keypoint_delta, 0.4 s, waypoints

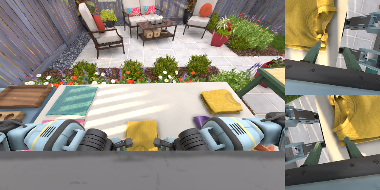R 78 517 38, -38 91 -15, -1 16 99, 59. L -73 515 34, 38 91 -16, 0 -18 -98, 60. Base. Head 0 52. Camera 1363, 0 78 62, 100 0 0

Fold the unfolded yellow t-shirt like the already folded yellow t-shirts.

R452481529479502526541509513 L474475584469508494535486483 E501500
